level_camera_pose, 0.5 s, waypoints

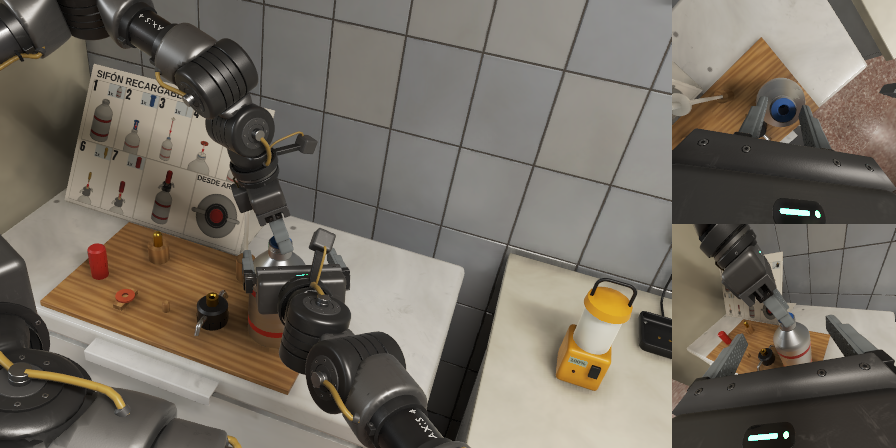R -7 584 716, -17 26 95, 98 0 18, 110. L -24 618 814, 32 94 9, 28 0 -96, 45. Base. Camera 842, 6 58 81, 99 -10 0
R498646429483526595598500518110 L494655454532594509528500404045 B500500500

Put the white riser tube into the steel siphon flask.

L491648459531594509528500404030
